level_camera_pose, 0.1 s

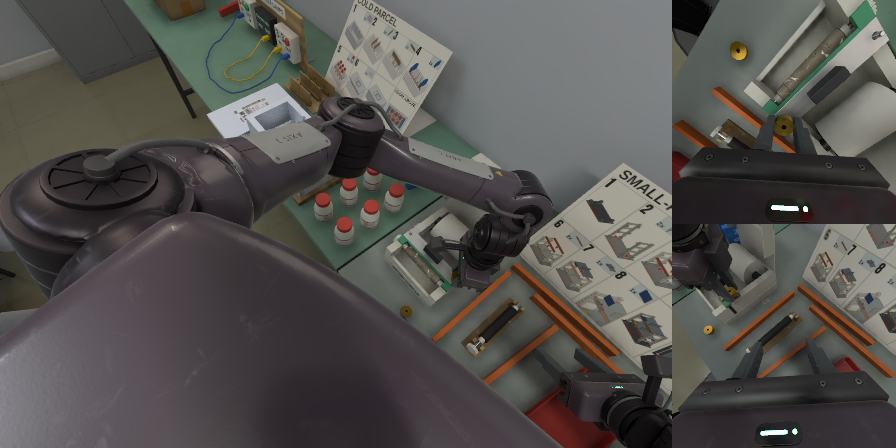R 402 592 59, 2 76 65, 100 1 -3, 61. L 277 671 237, 0 100 0, 24 0 97, 25. Base. Camera 767, 0 87 49, 100 0 0
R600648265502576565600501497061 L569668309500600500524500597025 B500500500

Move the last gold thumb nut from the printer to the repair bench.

L569667309500600500474500597000
